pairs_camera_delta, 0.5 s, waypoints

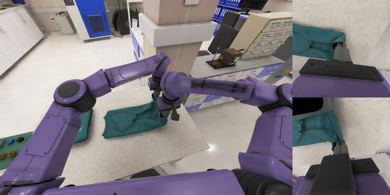R 96 85 496, 0 64 77, 97 -17 15, 4. L 60 -13 577, 0 65 76, 97 -17 15, 3. Base. Head -5 50. Camera 539, 0 -64 -77

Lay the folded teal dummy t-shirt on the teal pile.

R: position x=-111 y=+0 z=-40 rotation rx=+0.1 ry=+0.2 rz=-0.1 grip=-3 | L: position x=-110 y=-1 z=-39 rotation rx=+0.2 ry=+0.2 rz=-0.2 grip=-3 | base forward=+0 left=+0 turn_left=+0.0 | head pan=-0.1 tilt=+0.0
